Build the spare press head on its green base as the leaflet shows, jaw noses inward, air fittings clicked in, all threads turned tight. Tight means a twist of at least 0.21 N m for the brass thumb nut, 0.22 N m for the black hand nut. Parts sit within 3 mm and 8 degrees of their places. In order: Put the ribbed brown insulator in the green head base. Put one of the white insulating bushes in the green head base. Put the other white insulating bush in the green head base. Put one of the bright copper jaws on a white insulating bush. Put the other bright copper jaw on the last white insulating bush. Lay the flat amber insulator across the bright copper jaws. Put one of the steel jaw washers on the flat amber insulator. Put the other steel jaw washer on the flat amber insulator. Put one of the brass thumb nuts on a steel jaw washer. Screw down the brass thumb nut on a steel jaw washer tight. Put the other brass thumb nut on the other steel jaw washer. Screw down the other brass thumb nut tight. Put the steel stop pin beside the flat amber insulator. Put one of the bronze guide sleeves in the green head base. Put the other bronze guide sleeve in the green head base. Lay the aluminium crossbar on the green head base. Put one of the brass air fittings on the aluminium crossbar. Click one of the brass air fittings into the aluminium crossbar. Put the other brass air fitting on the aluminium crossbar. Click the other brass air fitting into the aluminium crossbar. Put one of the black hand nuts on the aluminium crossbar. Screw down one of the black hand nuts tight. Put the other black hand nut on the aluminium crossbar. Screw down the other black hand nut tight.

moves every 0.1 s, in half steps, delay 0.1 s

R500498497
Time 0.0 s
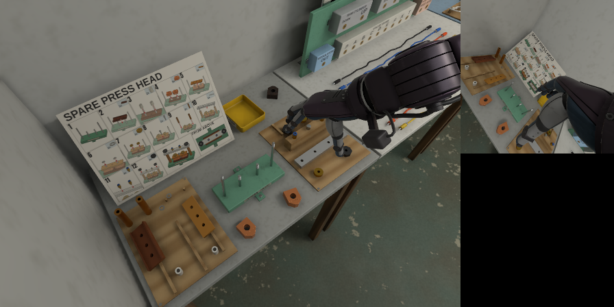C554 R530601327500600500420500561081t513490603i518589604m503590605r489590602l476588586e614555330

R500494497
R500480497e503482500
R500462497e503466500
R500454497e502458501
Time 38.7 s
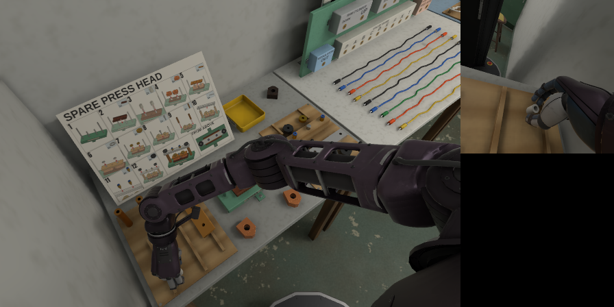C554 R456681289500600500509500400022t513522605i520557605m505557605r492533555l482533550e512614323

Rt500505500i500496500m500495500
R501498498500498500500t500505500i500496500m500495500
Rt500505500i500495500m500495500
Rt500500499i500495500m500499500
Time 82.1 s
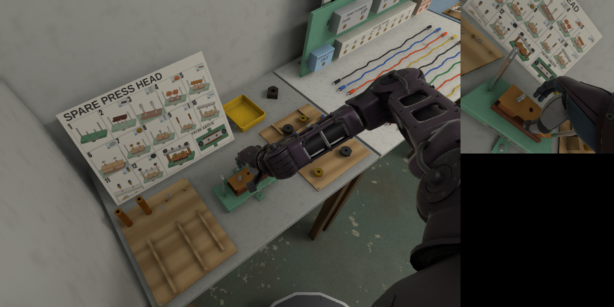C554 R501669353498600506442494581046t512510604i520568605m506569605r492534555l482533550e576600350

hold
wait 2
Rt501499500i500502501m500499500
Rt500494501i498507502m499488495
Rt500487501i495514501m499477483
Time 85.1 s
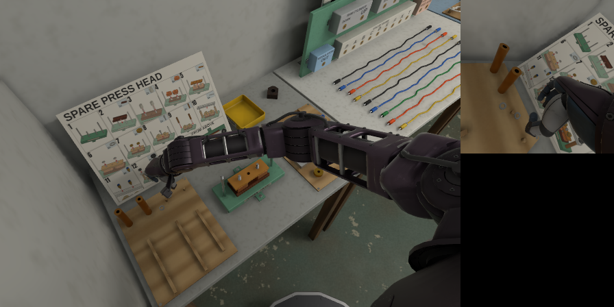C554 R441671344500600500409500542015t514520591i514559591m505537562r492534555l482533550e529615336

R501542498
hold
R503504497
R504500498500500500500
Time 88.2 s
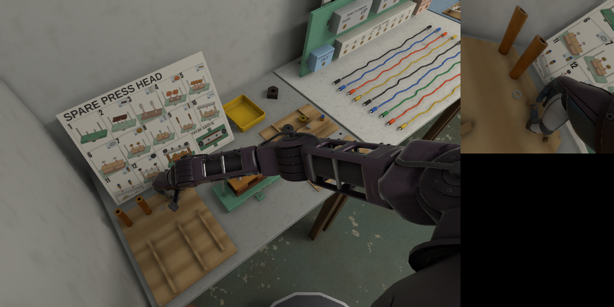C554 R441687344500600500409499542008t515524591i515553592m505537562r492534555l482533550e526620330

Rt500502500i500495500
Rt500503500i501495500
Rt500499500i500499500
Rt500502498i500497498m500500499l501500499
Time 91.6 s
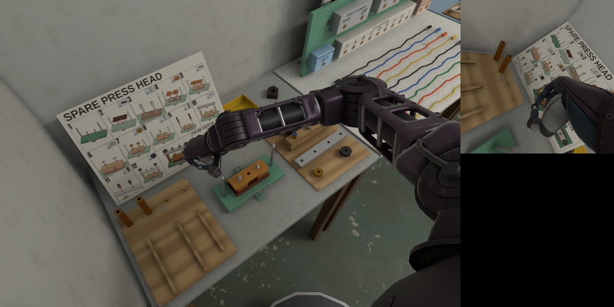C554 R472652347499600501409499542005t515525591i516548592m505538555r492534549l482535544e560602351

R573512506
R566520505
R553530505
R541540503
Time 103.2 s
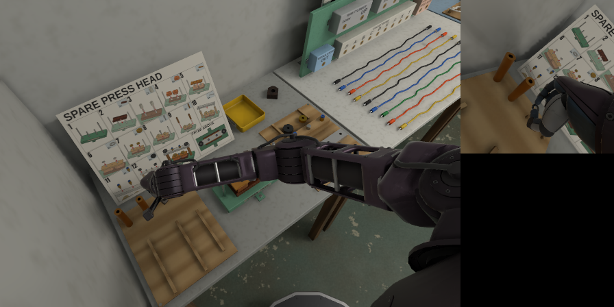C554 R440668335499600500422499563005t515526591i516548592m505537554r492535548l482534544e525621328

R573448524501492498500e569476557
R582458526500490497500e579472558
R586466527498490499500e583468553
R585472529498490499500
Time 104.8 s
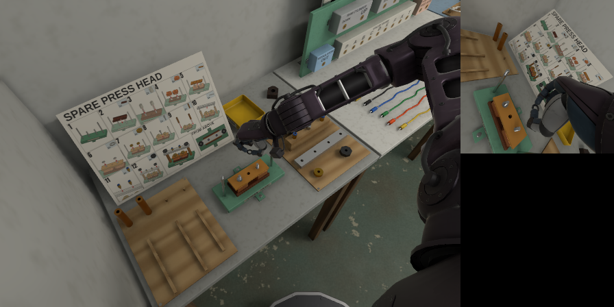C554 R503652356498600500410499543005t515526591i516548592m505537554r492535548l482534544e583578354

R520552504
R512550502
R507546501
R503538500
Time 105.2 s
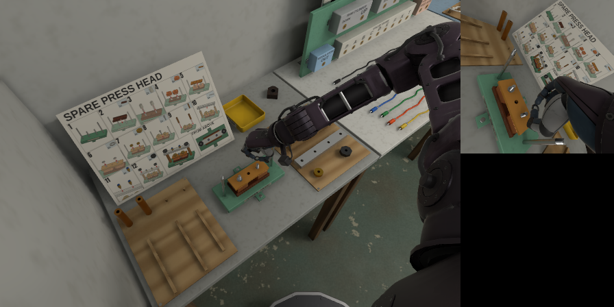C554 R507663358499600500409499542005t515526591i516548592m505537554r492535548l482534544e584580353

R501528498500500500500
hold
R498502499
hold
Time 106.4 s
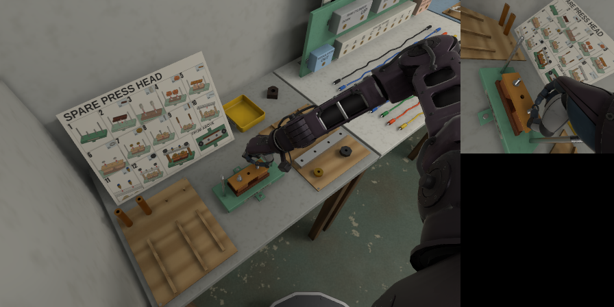C554 R507669358499600500409499542005t515526591i516548592m505537554r492535548l482534544e583585353

R500510497
R500510497
R498510499
R498510499
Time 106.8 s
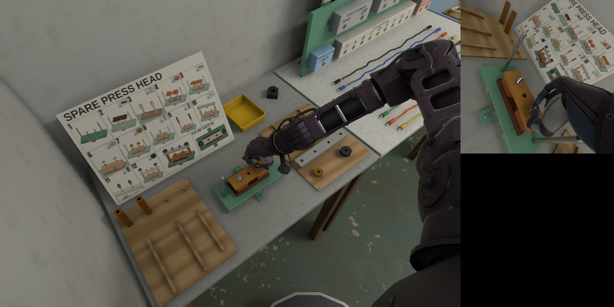C554 R507671358499600500409499542005t515526591i516548592m505537554r492535548l482534544e583587352

R498510499
R500510497
R500510497
R498510499
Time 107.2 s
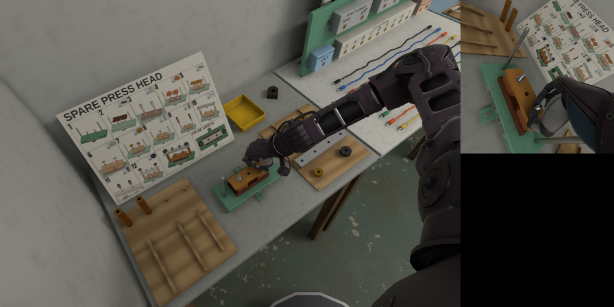C554 R507673358499600500409499542005t515526591i516548592m505537554r492535548l482534544e583589352

R500508500
R498500499t501504499r500501500
hold
R498500499
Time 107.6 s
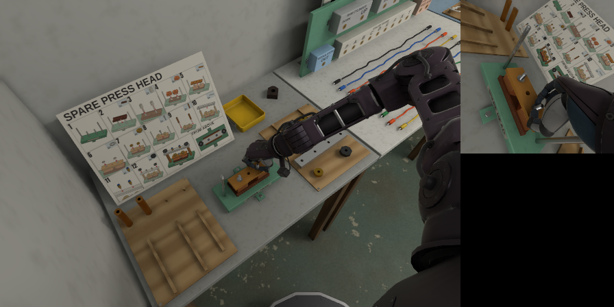C554 R507674358499600500409499542005t515525591i516548592m505537554r492535548l482534544e583590352

hold
hold
hold
Ri500496498
Rt500502499i500498499
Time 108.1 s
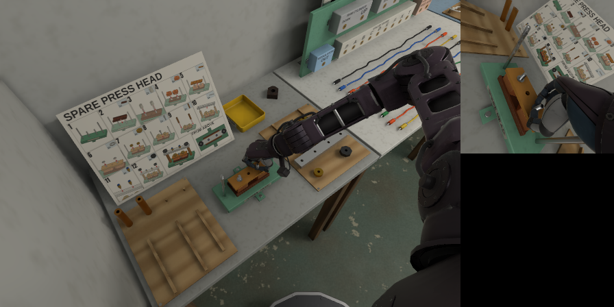C554 R507674358499600500409499542005t515525591i516548592m505537554r492536548l482534544e583590352

Rt500499500i500501500
Rt500497500i500503500
Rt500494501i500505500
Rt499493501i499509500m500499503r500499502l500499502
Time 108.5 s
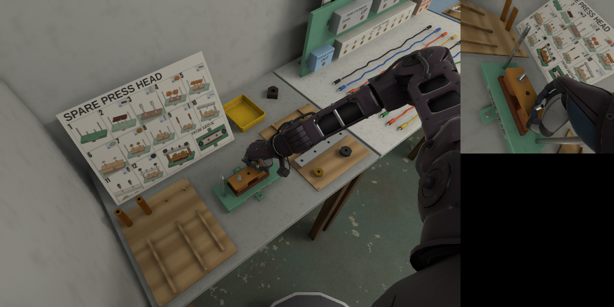C554 R507674358499600500409499542007t515524590i516550591m505537554r492536548l482534544e583590352

Rt499495500m500500505r500498503l500499503
Rt499496500i499504500m500500505r500498503
Rm500500505r500498503
Rt499500500m500500504r500500504l501500504
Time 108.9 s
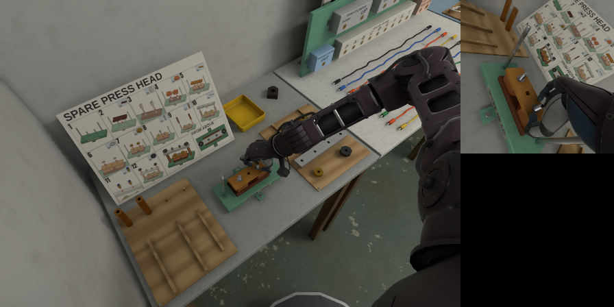C554 R507674358499600500409499542017t514518591i515557591m505537559r492533552l482533547e583590352

Rt500504499i500497499m500500502r500501502l501500502
Rt500505499m500500497r500501499l501500499
Rm500500497
Rt501501501i500502501m500500502r500500502l500500502
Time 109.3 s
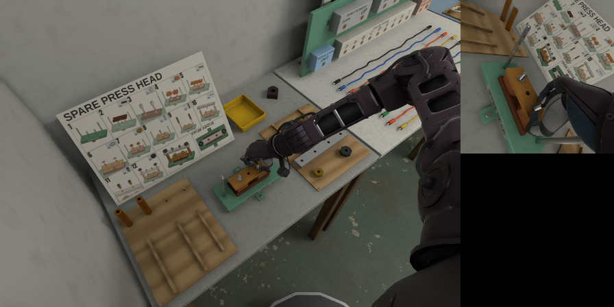C554 R507674358499600500409499542012t514521590i515555591m505537560r492534553l482533548e583590352

R501494498t500500501r500500502l500500502
R501482498m500500503
R498466499r500500501l500500501
R498450499
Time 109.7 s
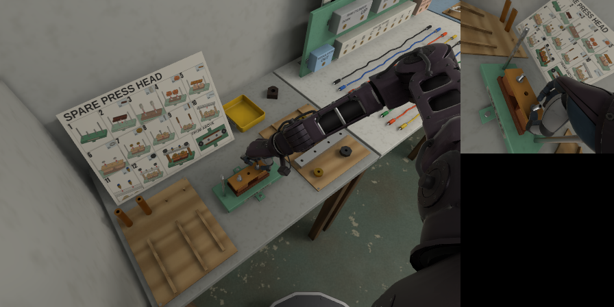C554 R507672358499600500409499542012t514522591i515557592m505537563r492534555l482533549e583589352

R498446499
R500456497
R500472497
hold
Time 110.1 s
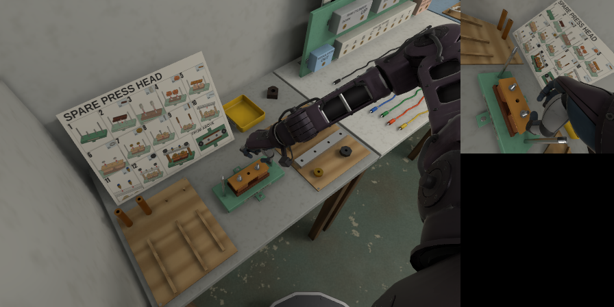C554 R507662358499600500409499542013t514522591i515557592m505537563r492534556l482533550e584581353

hold
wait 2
R500498497 B500500499
B500500497
B500500495
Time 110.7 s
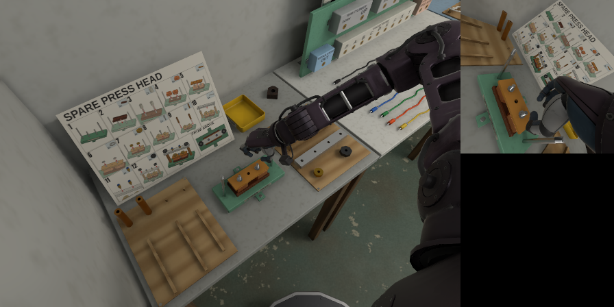C554 R507661358499600500409499542013t514522591i515557592m505537563r492534556l482533550e584579353

B500500494
B500500493
B500500492
B500500491
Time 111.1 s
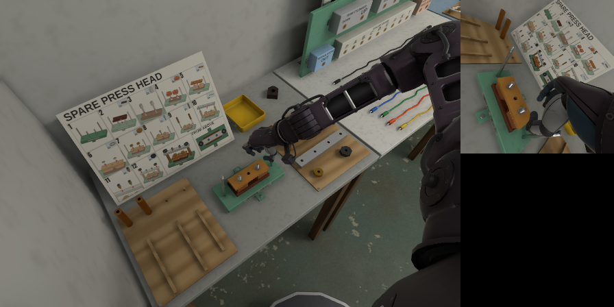C554 R509661359499600500410499543013t514522591i515557592m505537563r492534556l482533550e586579353

B500500492
B500500492
R498500499 B500500493
B500500494
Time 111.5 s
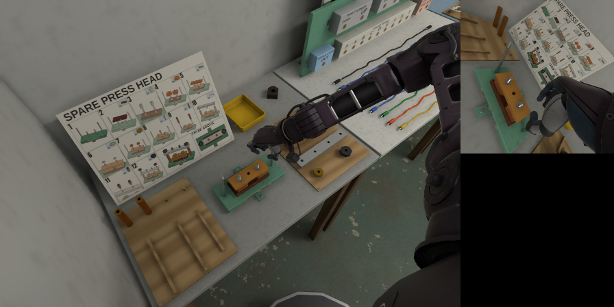C554 R512661360499600500411499546013t514522591i515557592m505537563r492534556l482533550e589579352

B500500496
hold
hold
hold
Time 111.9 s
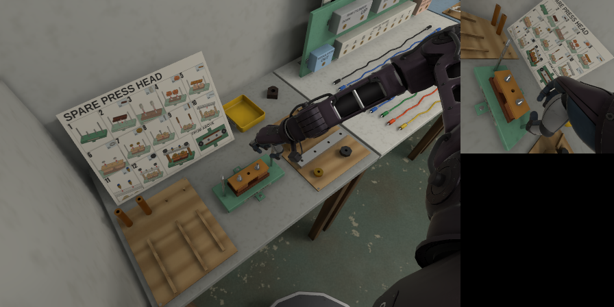C554 R514661361499600500412499547013t514522591i515557592m505537563r492534556l482533550e590579352

hold
hold
hold
Rr499500499
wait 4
Rr500499500
hold
Rr501499500
hold
hold
R500500497
hold
R500494497
R501484498
R501476498
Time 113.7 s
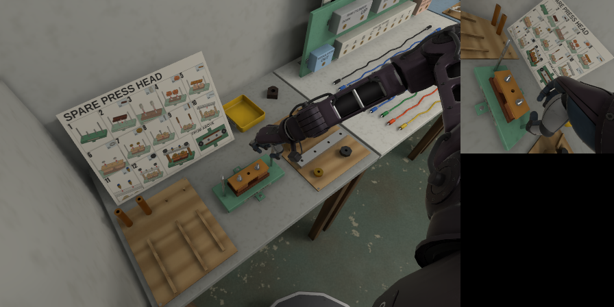C554 R514661360499600500412499547013t514522591i515557592m505537563r492533556l482533550e590579352

R498474499
R497480497r500501500
hold
hold
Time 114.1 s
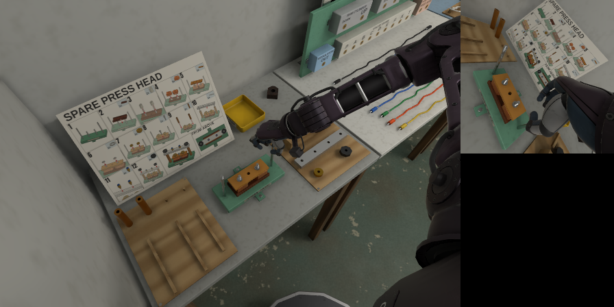C554 R514656360499600500412499547013t514522591i515557592m505537563r492534555l482533550e591575352

hold
Ri500501501
Rt501496505i499507508m499501506
Rt501487512i501518513m499508525
Rt501475513i503526511m499532540
Rt499476508i504523504m501544534
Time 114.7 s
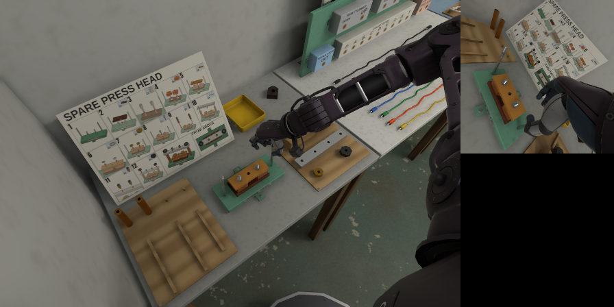C554 R514656360499600500412499547029t515513600i514571603m504539580r492534555l482533550e591575352

Rt498481501i502512499m501539516
Ri503504499m501521502
Rm500513500
Rm500507500
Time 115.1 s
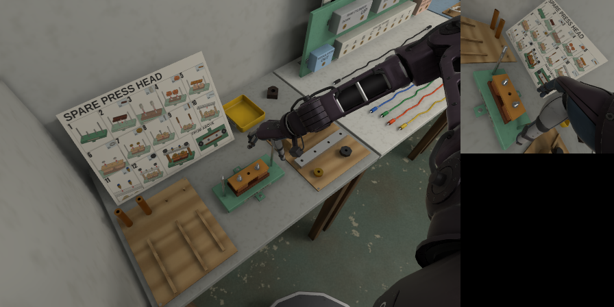C554 R514656360499600500412499547081t513491604i518588605m505584605r492534555l482533550e591575352

hold
hold
R501478498t499515501i500490501m500490500
R508456499500506500500t499516501i500488501m500489500
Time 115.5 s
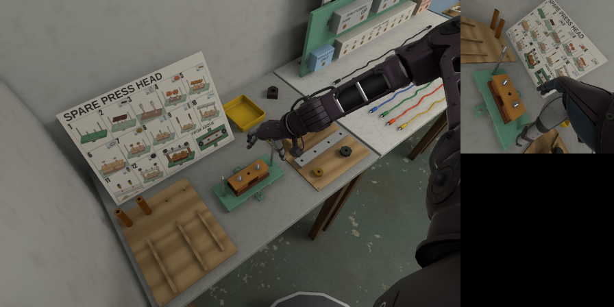C554 R514656360499600500412499547081t513490603i520589605m505589606r492534555l482533550e591575352

R528448497500522500500t500514500i500488500m500489499
R554458495501538498500t500511500i500490500m500489500
R569482495500550497500t500507500i500489500m500488500
R576508496498554499500t500504500i500498500m500495500
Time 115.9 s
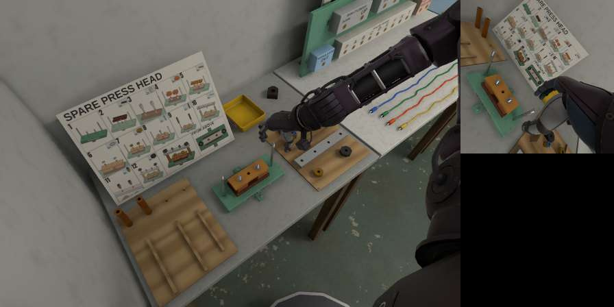C554 R521647360499600501422499562051t513509605i520572606m505573605r492534555l482533550e592563351

R578528497500556500500t501514498i500496500m500497499r500500499l500500499
R578538497500558500500t500503500i500496500m500496500r499500500l500499500
R578544494500558500500t501512498i500491499m500492499r500500499l500500499
R576550496500556497500t500496501i500497500m500497501r500500501l500500501
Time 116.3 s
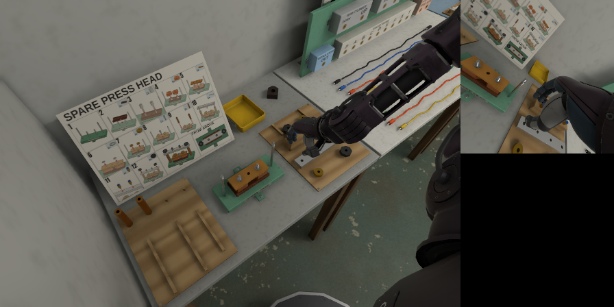C554 R537653360499600500452500588036t513518604i520566606m505566605r492534555l482533550e595560350

R573556496500552497500m500499500
R565562497500546497500
R544556497500532500500
R524544496500520500500
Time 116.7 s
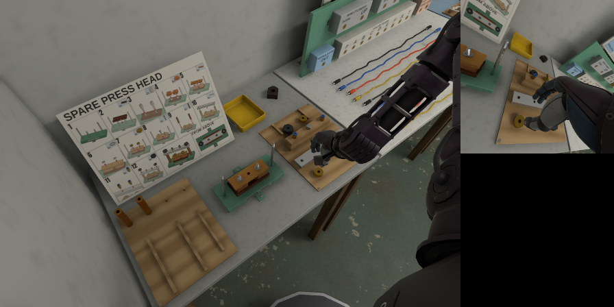C554 R552664359500600500485500599036t513515605i520564606m505564605r492534556l482533551e594567351

R508524496l500500499
hold
R498500499
hold
hold
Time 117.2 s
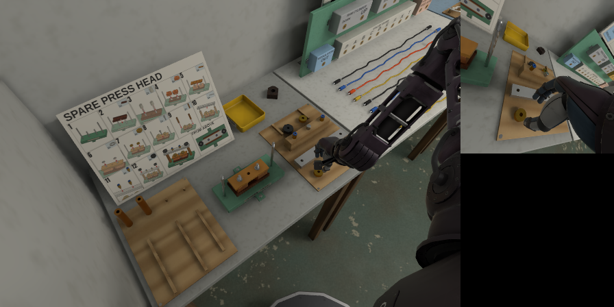C554 R554669359500600500491500600037t513515605i520564606m505564605r492534556l482533550e594572351

R497518500
R497536500
R497548497
R498550499
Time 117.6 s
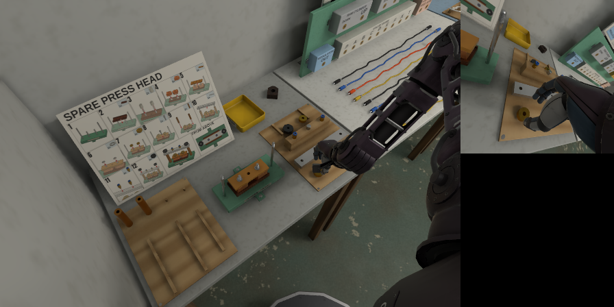C554 R553674359500600500491500600037t513515605i520564606m505564605r492534556l482533550e594575351

R498542499
R500532497
R500518497
hold
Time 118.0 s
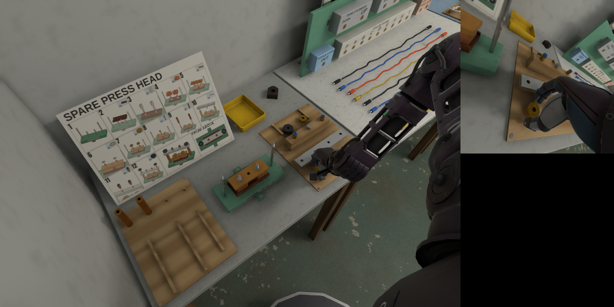C554 R553682359500600500491500600037t513515605i520564606m505564605r492534556l482533550e592583351

R498500499
Rt500506500i500494500m500495500
hold
Rt500506500i500494500m500495500
Rt500505500i500494500m500495500
